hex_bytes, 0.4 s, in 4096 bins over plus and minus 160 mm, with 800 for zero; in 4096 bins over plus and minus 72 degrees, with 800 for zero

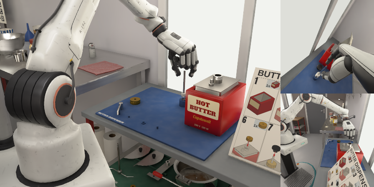R 178 385 1131, 13 99 7, 87 -8 -50, 19, tips 21 39 177, 21 96 178, 9 62 105, -14 57 94, -30 56 84. Base. Camera 552, -1 39 92, 100 3 0

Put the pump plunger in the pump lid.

800800800800800800F378038538008067AB803800800800800800800800800800800800800
